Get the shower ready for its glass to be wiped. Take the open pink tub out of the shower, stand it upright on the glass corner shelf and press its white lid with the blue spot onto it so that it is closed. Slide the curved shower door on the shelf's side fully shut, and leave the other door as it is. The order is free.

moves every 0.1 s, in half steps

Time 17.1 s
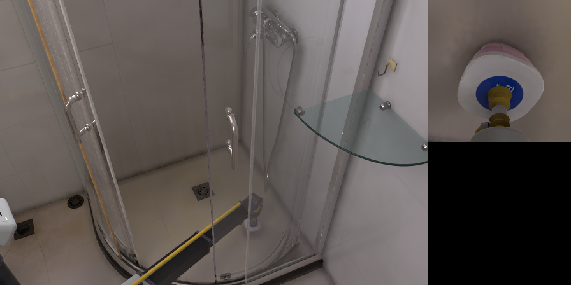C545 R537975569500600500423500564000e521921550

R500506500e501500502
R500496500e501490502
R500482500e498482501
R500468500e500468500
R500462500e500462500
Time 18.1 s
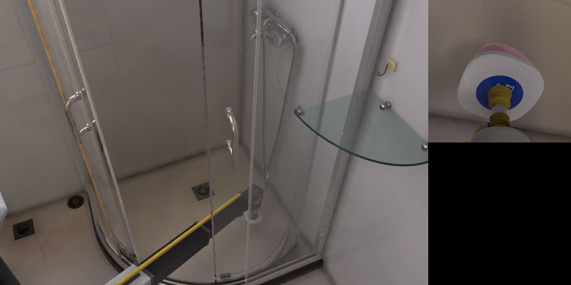C545 R537957569500600500423500564000e521903551

R500456500e500456500
R500454500e500454500
R500454500e497454499
R500452500e500452500
R500454500e500454500
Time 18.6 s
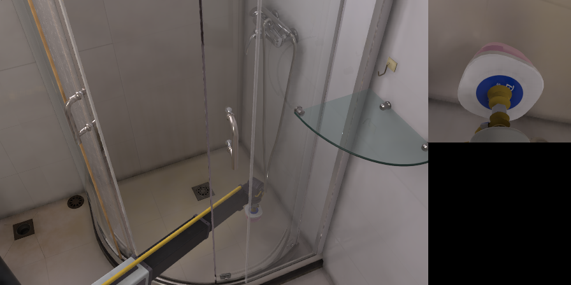C545 R537945569500600500423500564000e521891551

R500454500e500454500
R500452500e498452501
R500452500e497452499
R500456500e500456500
R500456500e500456500
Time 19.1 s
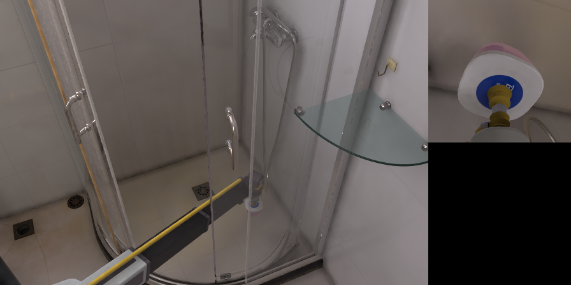C545 R537933569500600500423500564000e521878551

R500454500e500454500
R500452500e500452500
R500454500e498454501
R500454500e498454501
R500454500e500454500
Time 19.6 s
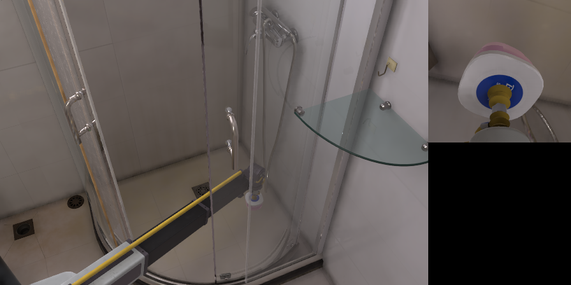C545 R537920569500600500423500564000e521866551

R500454500e500454500
R500454500e500454500
R500454500e500454500
R500454500e500454500
R500452500e500452500
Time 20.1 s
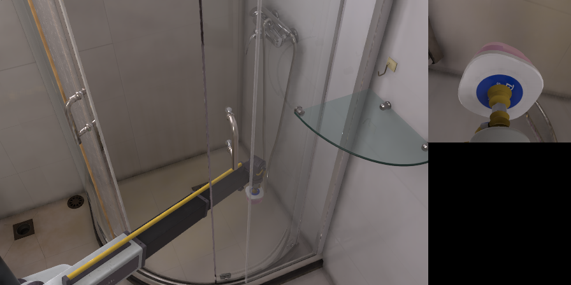C545 R537908569500600500423500564000e521854551

R500452500e500452500
R500452500e499452498
R500454500e500454500
R500454500e500454500
R500454500e500454500
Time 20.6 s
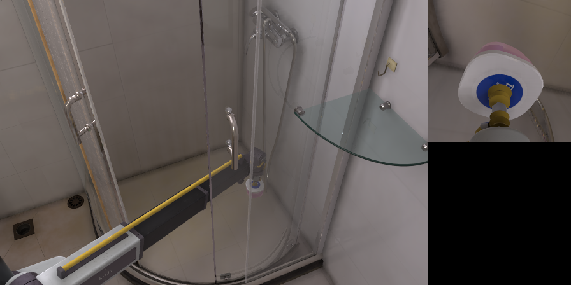C545 R537895569500600500423500564000e521841551

R500454500e500454500
R500452500e499452498
R500454500e500454500
R500456500e500456500
R502460499e500460500
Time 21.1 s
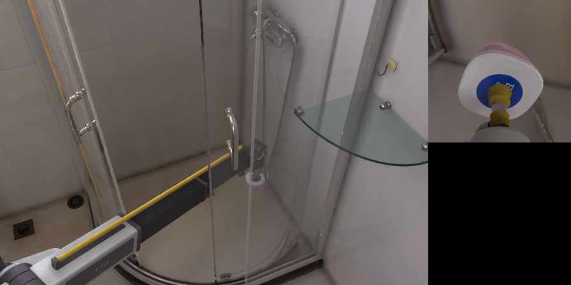C545 R537883569500600500423500564000e521829551

R502466499e500466500
R500474500
R500482500e500482500
R500486500
hold
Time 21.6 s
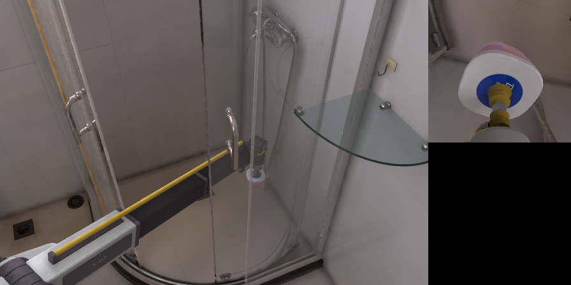C545 R537878569500600500423500564000e521823551

hold
hold
R484488493
R468476484500498500500
R446460474500492500500
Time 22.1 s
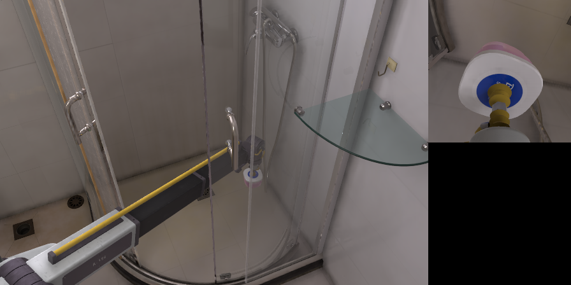C545 R532875566500600500423500563000e518821549

R432452465500488500500
R420444458500482500500
R417440456500476500500
R417438456500472500500
R420440454500470500500
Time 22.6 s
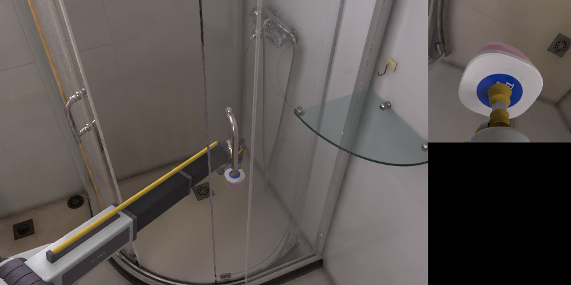C545 R511860555500600500411500546000e498807537

R422438453500470500500
R422436453500470500500
R423436450498470501500
R426436448498470501500
R428434447500470500500
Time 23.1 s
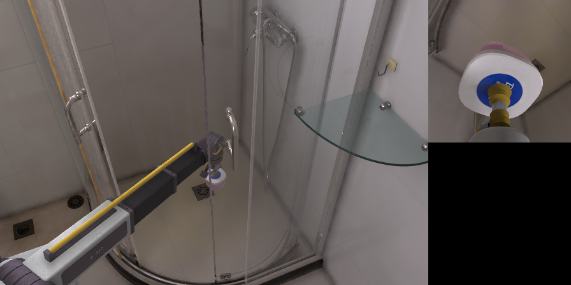C545 R490843541500600500402500519000e478791523

R430434446500472500500
R431432445500472500500
R435432443500472500500
R440430440500472500500
R443430438500472500500
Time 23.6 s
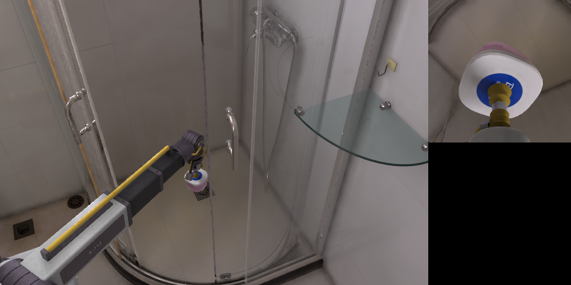C545 R473824525500600500400500492000e460775506

R447428436500474500500
R450426434498474501500
R457426433500476500500
R462424430500476500500
R470424425500478500500
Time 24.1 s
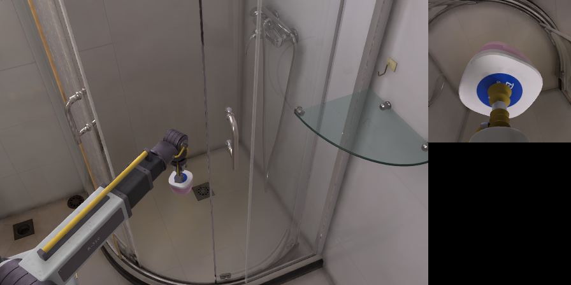C545 R461804506500600500405500469000e447758488

R479422424500480500500
R488424424498484501500
R495424422498490501500
R507424420500498500500
R516424419500504500500
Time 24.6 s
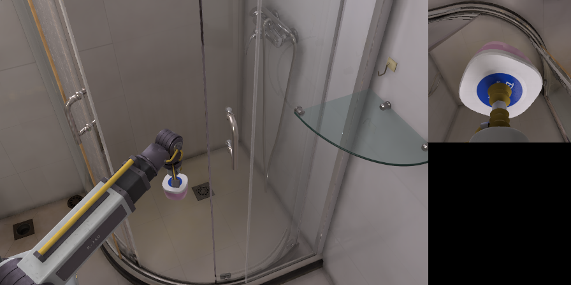C545 R460784485500600500408500461000e444741468

R522426423500510500500
R528426424500516500500
R532424426500518500500
R538422430498518501500
R544424436498516501500
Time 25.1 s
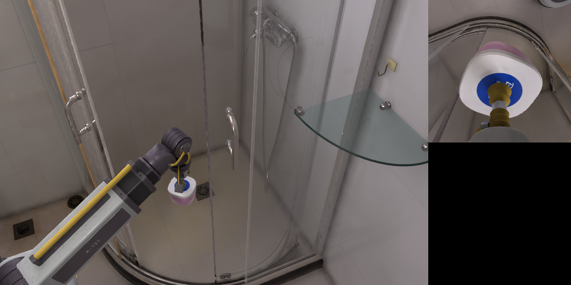C545 R469763465500600500403500474000e450724451

R549422442500516500500
R552422447499518498500
R560420452499518498500
R567422459502516496500
R571424466505514493500
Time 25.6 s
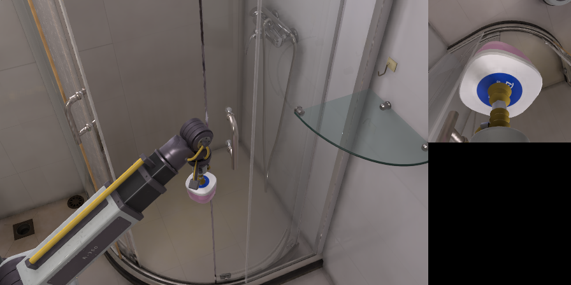C545 R485742452502600502401502490000e464706440

R576424475504512491500
R581426484502510492500
R583430492501510495500
R586432497502508496500
R589434506502506496500
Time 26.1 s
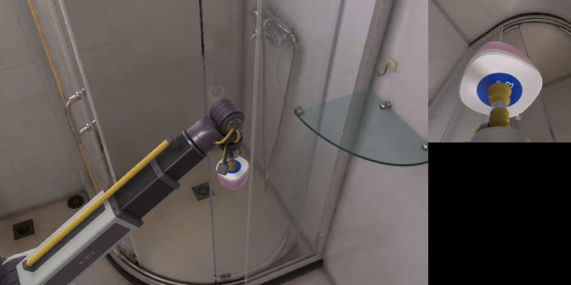C545 R508722449507600504400508499000e482688437

R590438513501506497500
R590440515501506497500
R591440514
R591440514500504500500
R592440516500504500500
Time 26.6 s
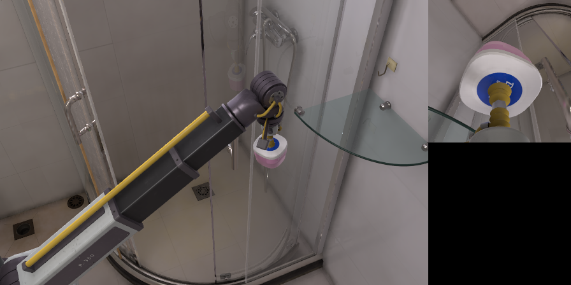C545 R532706454509600504400508503000e506672442

R593444518500504500500
R594450520
R598460526498502501500
R601468534499502503500
R599482540498500504500
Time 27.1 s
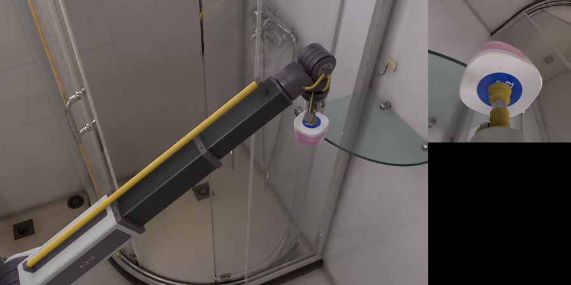C545 R559695461507600503400507505000e533660450

R598490543499500505500
R600498546499500505500
R599504547499498505500
R596506551497498506500
R595508549
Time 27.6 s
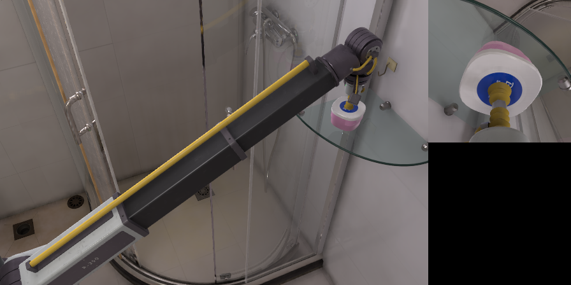C545 R586696474501600500400501504000e561658464

R589514543499500503500
R577522537499500503500
R549530525
R520530511
R505524501
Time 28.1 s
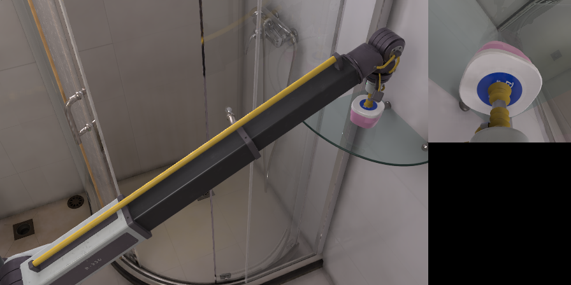C545 R600703482500600500400500504000e578663472

R500518500
hold
hold
hold
R500500500500500500530
hold
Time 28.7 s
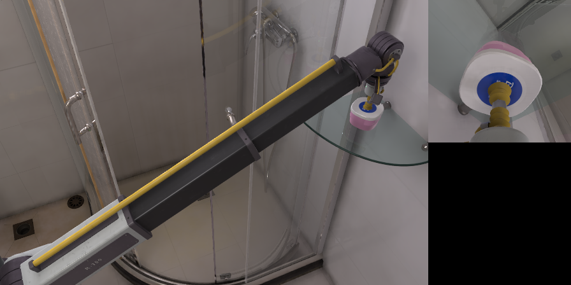C545 R600704482500600500400500504000e578665472

hold
R500494500
R500476500
R496456498
R480434493509498499500
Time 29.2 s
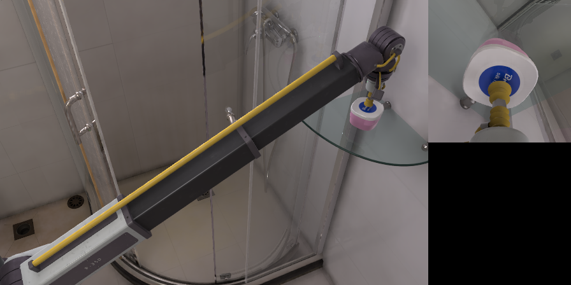C545 R599699481500600500400500504040e578661472

R463422489519498501500
R447432484527498503500
R441452486534496503500
R435466487538496501500
R430474487538496501500
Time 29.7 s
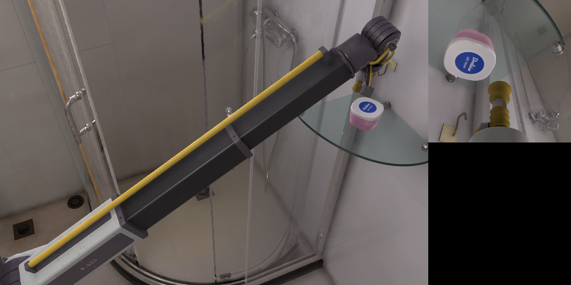C545 R586684478498597526400498501040e566649457

R425480490539496503500
R426484492539496503500
R426488492538496501500
R425490495538496501500
R424492496539494503500
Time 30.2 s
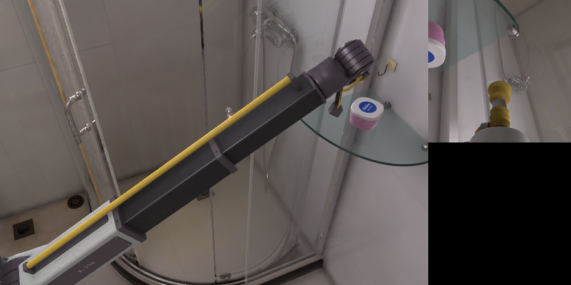C545 R565680475495581558400496496040e547653440

R425494495537494504500
R426494496536496502500
R425494497538496501500
R424496496539496503500
R424498496539496503500
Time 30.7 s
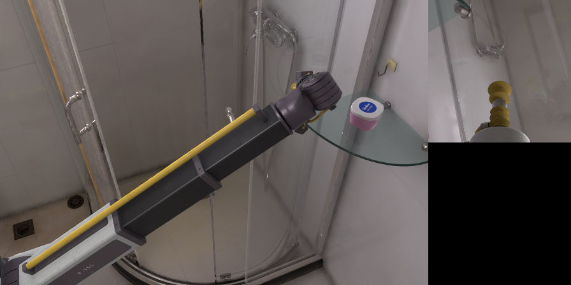C545 R545678474489556582401496490040e529663428

R425498497538496501500
R425498497538496501500
R424498496539496503500
R424498496539496503500
R424498500538494501500
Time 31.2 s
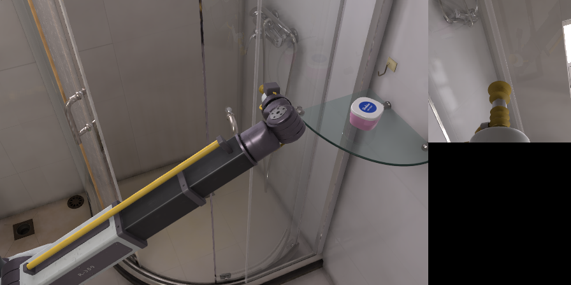C545 R524677473486523596401498486040e510678420

R424498509536494502500
R427498533529496502500
R432498555522498501500
R455498558
R480500546
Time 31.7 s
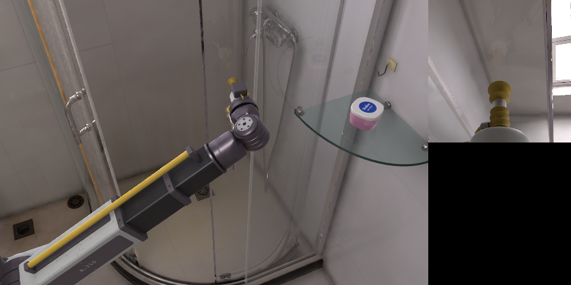C545 R506677482482500598402500482040e494688427

R494500526
hold
hold
hold
R500500500502500499460
R499500503
